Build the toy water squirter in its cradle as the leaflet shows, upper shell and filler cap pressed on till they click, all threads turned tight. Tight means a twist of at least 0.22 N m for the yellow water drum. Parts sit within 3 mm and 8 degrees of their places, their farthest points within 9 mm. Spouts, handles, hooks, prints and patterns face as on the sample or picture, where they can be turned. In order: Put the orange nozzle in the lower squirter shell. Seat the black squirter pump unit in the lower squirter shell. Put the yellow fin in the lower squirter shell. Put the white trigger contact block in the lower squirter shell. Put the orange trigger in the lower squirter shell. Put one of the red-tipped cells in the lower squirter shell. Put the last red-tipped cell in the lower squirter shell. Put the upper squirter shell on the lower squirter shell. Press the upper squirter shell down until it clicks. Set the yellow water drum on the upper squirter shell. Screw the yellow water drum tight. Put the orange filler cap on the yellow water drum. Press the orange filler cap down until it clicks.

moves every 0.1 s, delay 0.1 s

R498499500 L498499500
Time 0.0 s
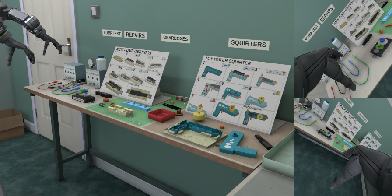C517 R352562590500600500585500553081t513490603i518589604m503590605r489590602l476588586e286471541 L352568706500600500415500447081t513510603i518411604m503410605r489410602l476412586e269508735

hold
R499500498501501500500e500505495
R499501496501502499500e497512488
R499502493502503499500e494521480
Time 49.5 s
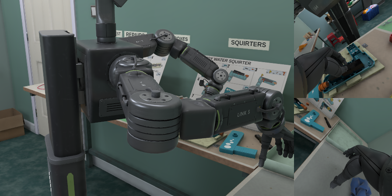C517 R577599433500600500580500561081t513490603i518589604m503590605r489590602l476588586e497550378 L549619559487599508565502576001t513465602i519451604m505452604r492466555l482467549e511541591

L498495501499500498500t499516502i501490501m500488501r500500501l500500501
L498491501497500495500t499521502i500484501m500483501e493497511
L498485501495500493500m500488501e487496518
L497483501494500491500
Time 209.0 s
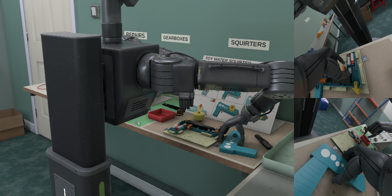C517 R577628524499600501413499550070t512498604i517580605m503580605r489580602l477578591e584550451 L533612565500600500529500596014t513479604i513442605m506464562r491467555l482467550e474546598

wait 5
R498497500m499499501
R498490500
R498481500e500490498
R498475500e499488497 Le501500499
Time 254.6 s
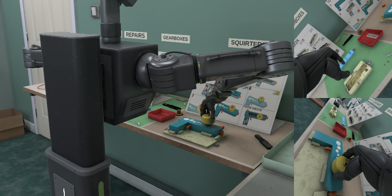C517 R557614549500600499468501595047t513510605i518568605m503569606r490563602l477563592e585539463 L462599617500600500416500445014t513479604i513442605m506464562r491467555l482467550e371554583

R501500500501550499500
R501500500501550499500
R501500500501550499500e501514526
R501500499501550499500e499507536
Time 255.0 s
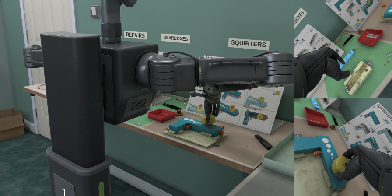C517 R557614549499600500525501597047t513510605i518568606m503569606r489563602l477563592e585547463 L462599617500600500416500445014t513479604i513442605m506464562r491467555l482467550e371554583

R501500499500550499500e496494546
R500501499499549500500e491475556
R500501499499549500500e481451567
R501500499499549499500e470441571
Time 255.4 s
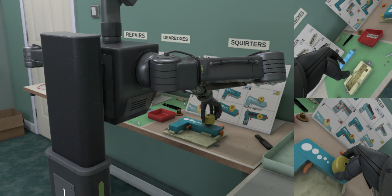C517 R558614550499600500576501565047t513510605i518568605m503569606r489563602l477563592e584545477 L462599617500600500416500445014t513479604i513442605m506464562r491467555l482467550e371554583

R502500498499550498500e463445567
R502500498499550498500e461458558
R502500497499548499500e462467547
R501500497499545499500e464477540
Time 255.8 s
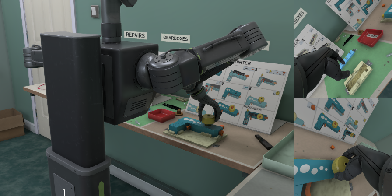C517 R558615550499600501599500511047t513510605i518568605m503569606r489563602l477563592e574527499 L462599617500600500416500445014t513479604i513442605m506464562r491467555l482467550e371554583

R501500498499540499500e471485530
R500500498499534500500e477490523
R500500498500525500500
R500500498500517500500
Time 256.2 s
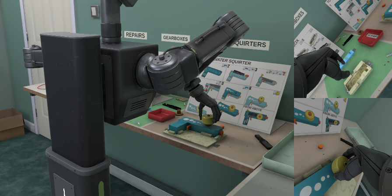C517 R558615550500600500592500462047t514510605i518568606m503569606r489563602l477563592e563520511 L462599617500600500416500445014t513479604i513442605m506464562r491467555l482467550e371555583

R500500498500510500500
hold
hold
Rt499531492r501497499
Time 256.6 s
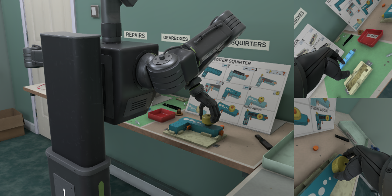C517 R559615550500600500585500448047t514510605i518568606m503569606r489563602l477563592e562520512 L462599617500600500416500445014t513479604i513442605m506464562r491467555l482467550e371554583

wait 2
Rt499519497i499489499m501493499r500498500
Rt500503500i500498500m500499500r500499500
Rt500499500i500501500m500501500r500501500l500501500
Rt500499500i500502500m500501500r500502500l500502500
Rt500499500i500502500m500502500r500503500l500503500
Rt500498500i500502500m500503500r500503500l500503500
Rt499492500i500507500m500507500r500510500l500510500
Rt499493500r500511500l500512499
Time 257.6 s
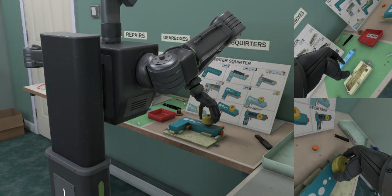C517 R558615550500600500585500447054t514506605i518572606m503572606r490566602l477567592e562520512 L462599617500600500416500445014t513479604i513442605m506464562r491467555l482467550e371554583

Rt499496500i499504500m500503500
Rt499500500
hold
R500499499
R500499499500499500500t500501500e497498502
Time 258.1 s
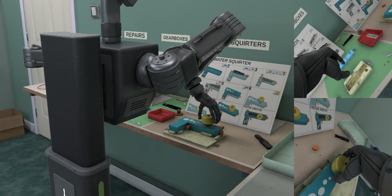C517 R558615550500600500585500448063t513501605i517577606m503577606r490577602l477578591e562520512 L462599617500600500416500445014t513479604i513442605m506464562r491467555l482467550e371554583

R500499499500495500500
R500500499500489500500
R500499499500482500500
R500499499500475500500
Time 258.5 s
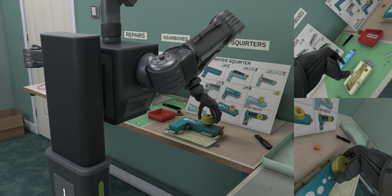C517 R558615550500600500589500455063t513502605i517577606m503577606r490577602l477578591e561519512 L462599617500600500416500445014t513479604i513442605m506464562r491467555l482467550e371554583

R499499499500467500500
R499500498500460500500e510494484
R499499498500452500500
R499500498500445500500e528505463
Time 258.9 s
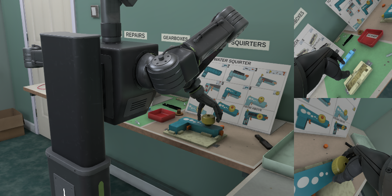C517 R558615550500600499600500495063t513502605i517577606m503577606r490577602l477578591e563517509 L462599617500600500416500445014t513479604i513442605m506464562r491467555l482467550e371554583

R498500498501441500500e542520446
R498500498501439501500e548535432
R499499497501438501500e544542422
R500499497501437500500e534543421
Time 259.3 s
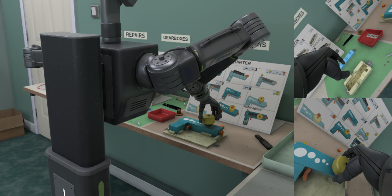C517 R557615550499600499578501562063t513502605i517577606m503577606r490577602l477578591e575521493 L462599617500600500416500445014t513479604i513442605m506464562r491467555l482467550e371554583

R501499497501437500500e523539427
R502499497501439500500e512528445
R502499497502446500500e505513464
R501499498502452501500e499493489
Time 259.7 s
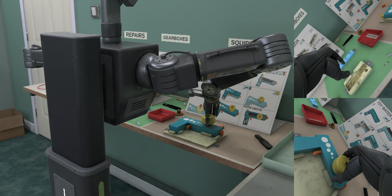C517 R557615548501600498505502600063t513502605i517577606m503577606r490577602l477578591e584535466 L462598617500600500416500445014t513479604i513442605m506464562r491467555l482467550e371554583

R501499499502458501500e496481505
R502498501501462501500e499495505
R503498502501465500500e504520496
R501499500501466501500
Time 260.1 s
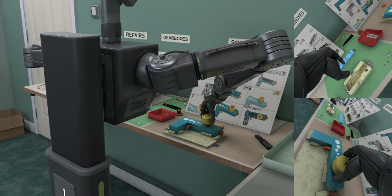C517 R558615549501600499463501593063t513502605i517577606m503577606r490577602l477578591e584532466 L462599617500600500416500445014t513479604i513442605m506464562r491467555l482467550e371554583

R501499498501459501500
R501499497501449501500
R500499498501442501500e500525527
R499499499501441501500
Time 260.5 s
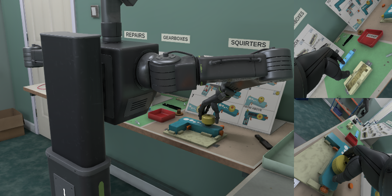C517 R558615548500600499416501554063t513502605i517577606m503577606r490577602l477578591e585546469 L462598617500600500416500445014t513479604i513442605m506464562r491467555l482467550e371554583

R499499500501445501500e494506543 Le500499501
R500499500500451500500
R500499499500459500500e492498537
R500499499500467499500e492495531
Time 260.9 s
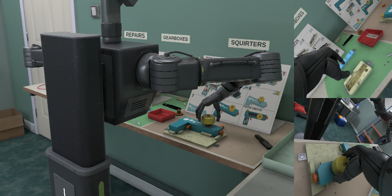C517 R558614548499600500400499501063t513502605i517577606m503577606r490577602l477578591e584548480 L462599617500600500416500445014t513479604i513442605m506464562r491467555l482467550e371554583

R501499499500475499500e492489527
R501499499500483499500
R500499499500490499500e495490514
R500500499500495500500
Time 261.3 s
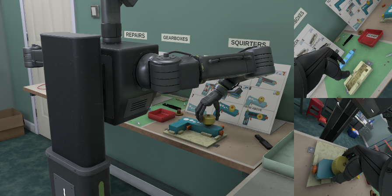C517 R558614549499600500404499472063t513502605i517577606m503577606r490577602l477578591e582545489 L462599617500600500416500445014t513479604i513442605m506464562r491467555l482467550e371554583

hold
R500500498500499500500
hold
hold
hold
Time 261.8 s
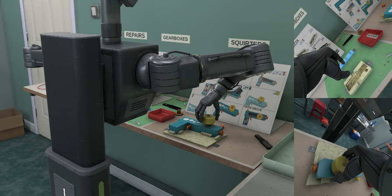C517 R558614548499600500405500468063t513502605i517577606m503577606r490577602l477578591e581544490 L462599617500600500416500445014t513479604i513442605m506464562r491467555l482467550e371554583

R500499499
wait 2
Rt500499500i500501500r500499500
R500500499500500499500t500505500i500495500m500494500r500493500l500494501
Rt500510500i500490500m500489500r500488500l500489501
Rt500510500i500490500m500488500r500488500l500488501
Rt500510500i500490500m500493500r500495500l500496500
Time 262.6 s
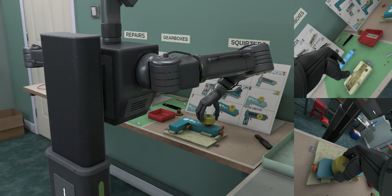C517 R558614549500600500405500469051t513507605i517571606m503570606r490568602l477569592e581543490 L462599617500600500416500445014t513479604i513442605m506464562r491467555l482467550e371554583

Rt500504500i500499500m500499499
Rt501516498i500494499m501496498l500501500
R500500499t502528495i500489499m501493498
R500500499500501500500t502530494i500486498m501491498
R499500499500504500500t502530492i499482497m500487497r500498500l500498500
R499500498500508500500t502530493r500497500l500497500
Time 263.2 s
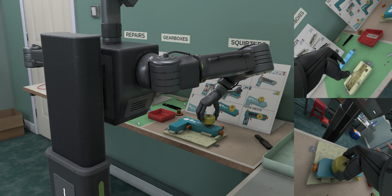C517 R559615549500600500405500469048t513510605i518570606m503570606r490566602l477567592e581543491 L462599617500600500416500445014t513479604i513442605m506464562r491467555l482467550e371554583

R499500498500515500500e503497491
R499500498500522500500r500497500
R499500499500530500500
R499500499500536500500
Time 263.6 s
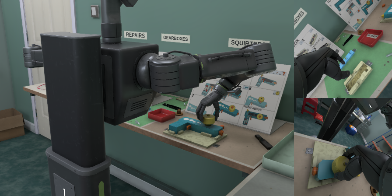C517 R558615549501600500401501484047t513510605i518569605m503569605r489564602l477564592e582543487 L462599617500600500416500445014t513479604i513442605m506464562r491467555l482467550e371554583

R499500499500541500500
R500500499501544500500t502531492m501488498r500497499
R500500499501546501500
R499500499501546501500e503494468
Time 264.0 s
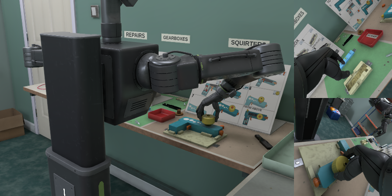C517 R558615549501600499405501531047t513510605i518569605m503569605r489563602l477564592e584542477 L462599617500600500416500445014t513479604i513442605m506464562r491467555l482467550e371554583

R499500499500546501500e501492474
R499500499500546500500e500493478
R499500499500546500500e500495481
R499500499501546500500e501504482
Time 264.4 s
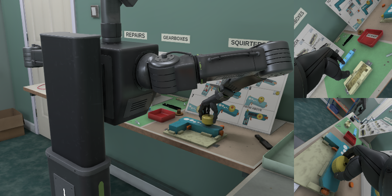C517 R558615549500600499437501577047t513510605i518569605m503570605r489563602l477564592e585539467 L462599617500600500416500445014t513479604i513442605m506464562r491467555l482467550e371554583

R499500499501546500500 Le502500501
R499500500501547500500
R500500501501547500500
R500500501501548500500
